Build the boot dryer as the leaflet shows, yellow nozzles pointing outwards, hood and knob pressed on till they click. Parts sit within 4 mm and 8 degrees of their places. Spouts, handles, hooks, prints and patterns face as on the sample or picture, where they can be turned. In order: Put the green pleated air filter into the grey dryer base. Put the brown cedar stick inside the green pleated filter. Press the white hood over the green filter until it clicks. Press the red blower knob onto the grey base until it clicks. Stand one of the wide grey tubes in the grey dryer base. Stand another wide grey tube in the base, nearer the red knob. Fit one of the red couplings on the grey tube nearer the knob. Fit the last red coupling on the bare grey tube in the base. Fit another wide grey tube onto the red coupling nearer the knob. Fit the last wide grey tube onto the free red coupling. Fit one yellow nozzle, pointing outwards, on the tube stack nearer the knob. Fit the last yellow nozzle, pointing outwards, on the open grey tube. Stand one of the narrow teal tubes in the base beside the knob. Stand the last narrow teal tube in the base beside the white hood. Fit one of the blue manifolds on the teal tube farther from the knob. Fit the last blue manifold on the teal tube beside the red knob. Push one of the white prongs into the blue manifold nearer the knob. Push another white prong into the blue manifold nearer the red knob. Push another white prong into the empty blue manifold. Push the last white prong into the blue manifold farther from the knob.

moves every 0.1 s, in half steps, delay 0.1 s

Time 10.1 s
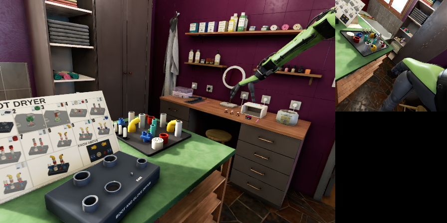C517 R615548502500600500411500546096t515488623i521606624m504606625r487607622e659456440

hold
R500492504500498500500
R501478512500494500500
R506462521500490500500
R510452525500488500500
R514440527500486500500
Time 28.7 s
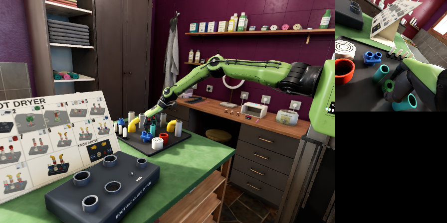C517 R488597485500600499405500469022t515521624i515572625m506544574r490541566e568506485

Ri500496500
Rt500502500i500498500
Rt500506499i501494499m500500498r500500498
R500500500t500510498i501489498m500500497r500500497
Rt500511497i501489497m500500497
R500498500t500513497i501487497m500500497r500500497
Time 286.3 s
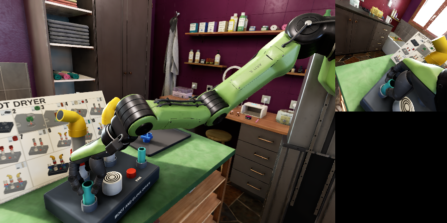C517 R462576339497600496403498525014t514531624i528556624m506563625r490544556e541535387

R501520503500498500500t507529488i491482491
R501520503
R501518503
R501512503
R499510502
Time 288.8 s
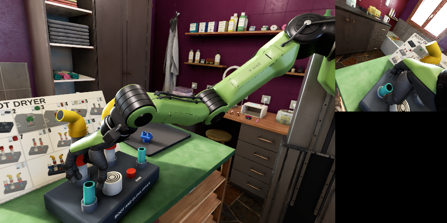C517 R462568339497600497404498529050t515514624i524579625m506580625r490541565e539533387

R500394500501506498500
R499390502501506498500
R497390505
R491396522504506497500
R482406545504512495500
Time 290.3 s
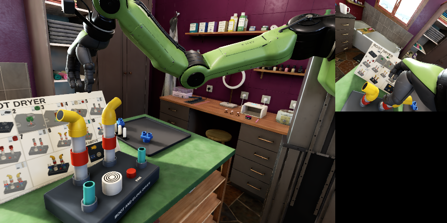C517 R450519367498600496426501567051t515514624i524579625m506580625r490541566e523506390

hold
hold
R501500498
R502500496
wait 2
R500500500
hold
B502500504
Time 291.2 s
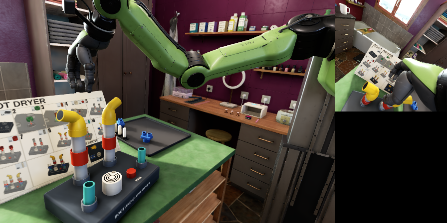C517 R450519366497600496425500567051t515514624i524579625m506580625r490541566e523507390

B508500514
B516500529
R500502491 B524501544
B531502557
R503502490 B536502566
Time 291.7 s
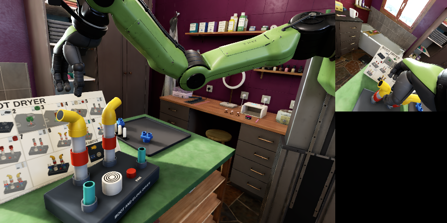C517 R449519348498600496421501561051t515514624i524579625m506580625r490541566e520507375

R503500495 B539503570
B541503573
B541503573
B538503568
B534502562
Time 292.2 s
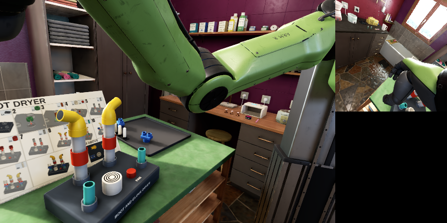C517 R458519278499600495408501538051t515514624i524579625m506580625r490541566e519507324

B528502550
B522501538
R499496506 B513501524
R497498505
R496498507 B500500497
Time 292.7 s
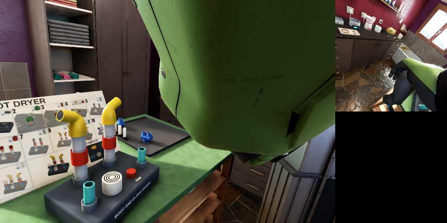C517 R474520234499600496402500522051t515514624i524579625m506580625r490541566e526507291

B500500487
B500500477
R499500497 B500500468
B500500460
B500501452
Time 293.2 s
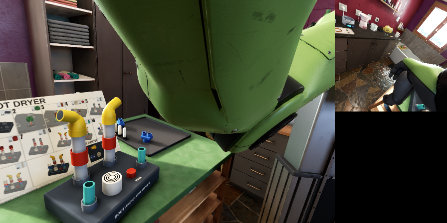C517 R467519244499600496404500528051t515514624i524579625m506580625r490541566e523507297

R498498504 B500501444
B500501438
B500501432
R502500501 B500501427
B501501422
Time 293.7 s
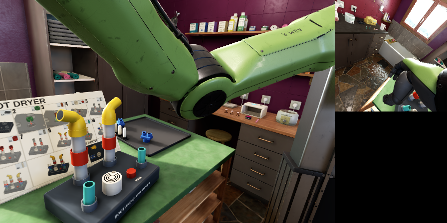C517 R449519282498600496412500547051t515514624i524579625m506580625r490541566e514507322

B501501419
R501500503500500500500 B500501417
B500501416
R502498501 B500501416
B501501416
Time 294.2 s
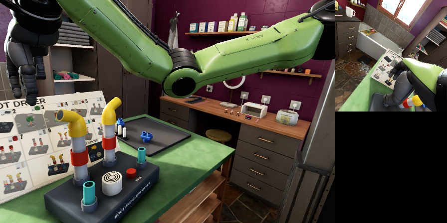C517 R438520341497600497430500571051t515514624i524579625m506580625r490541566e512507360

B501501418
B501501421
B500501425
B500501430
B501501436
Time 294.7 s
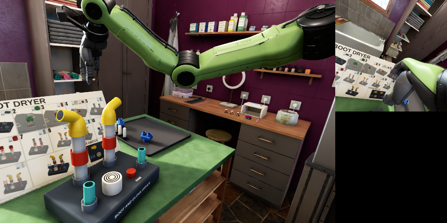C517 R444519400497600498453500589051t515514624i524579625m506580625r490541566e521506396

B501501442
R500500496 B501501449
B500501457
B501501465
R501500498 B501501474
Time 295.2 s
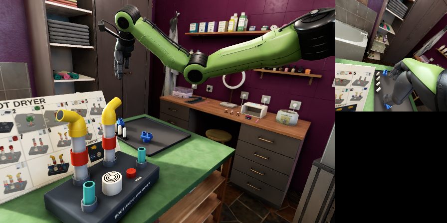C517 R458519438496600498472501596051t515514624i524579625m506580625r490541566e533507418

B501501483
R498500495 B500501492
hold
hold
hold
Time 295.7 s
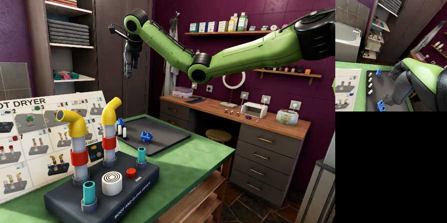C517 R464519447496600498478501598051t515514624i524579625m506580625r490541566e537507424

hold
hold
hold
R506518505502504496500 B500500500
R512538512501508494500
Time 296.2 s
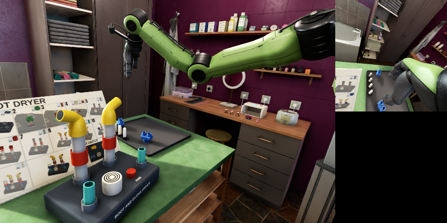C517 R464519447496600499478501597051t515514624i524579625m506580625r490541566e537507424

R514554516501516494500
R517564520500524496500
R519574520499530497500
R521580521498534499500
R523582520498536499500
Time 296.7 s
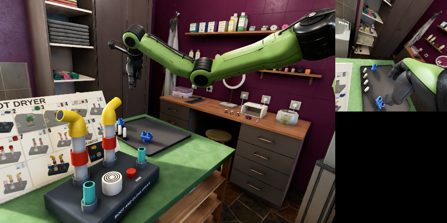C517 R468534451500600499494501600051t515514624i524579625m506580625r490541566e539511425

R524580519500536500500
R527580518500536500500
R530580517500536500500
R531580513501536498500
R532582511501536498500
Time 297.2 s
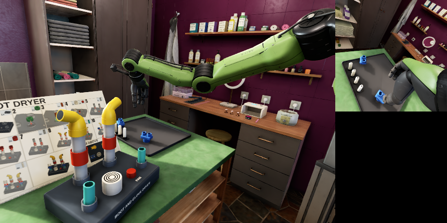C517 R474555457500600498527502596051t515514624i524579625m506580625r490541566e541516423

R536586509503534499500
R537586507503532499500
R531580504503522499500
R523568503502510501500
R513550500500500500500
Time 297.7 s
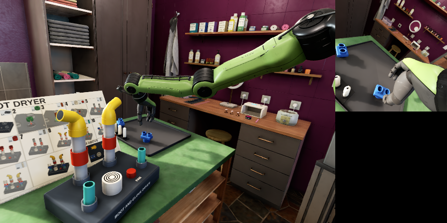C517 R483578459500600500553500585051t515514624i524579625m506580625r490541566e541520419

R505532498500492500500
R501514498
hold
hold
hold
R500500500
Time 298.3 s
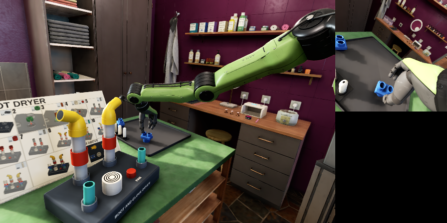C517 R485586459500600500551500586051t515514624i524579625m506580625r490541566e542523418

R499508502500496500500
R501520503500490500500
R502530501500486500500
R502534501500482500500
R500530500500482500500
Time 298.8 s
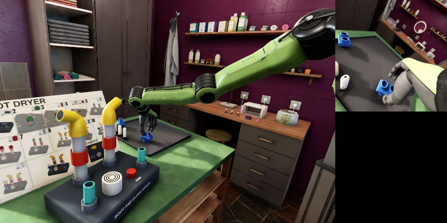C517 R485590459500600500545500589051t515514624i524579625m506580625r490541566e543524418

R500524500500486500500
R500518500500490500500
R500514500500492500500
R500508500500494500500
R500504500
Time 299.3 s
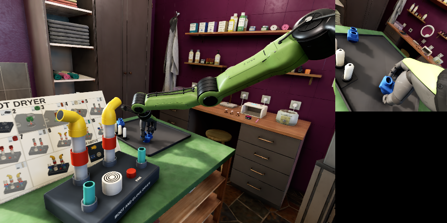C517 R485596459500600500534500594051t515514624i524579625m506580625r490541566e546527418

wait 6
R500498500
hold
hold
hold
Rt500506500i500495500m500495500
hold
Ri500495500
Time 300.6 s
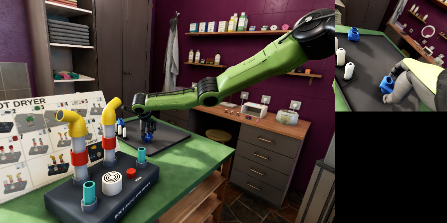C517 R485596459500600500534500594046t515516624i524577625m506578625r490541566e546527418

Rt500504500i500495500m500495500
Rt500504500i500495500
Ri500495500m500495500
Rt500501500i500498500m500495500
Rt500499500i500501500
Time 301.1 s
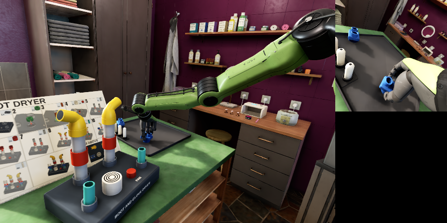C517 R485596459500600500534500594035t515521625i524571625m506571625r490541566e546527418

Rt501506499i499497499m500499499
Rt502519496i499491498m500494498r500500498
Rt503531491i498485497m500489496r500500497
Rt503532489i498483496m500485495
R501498498500502500500t503532489i498482495m500484494r500500497
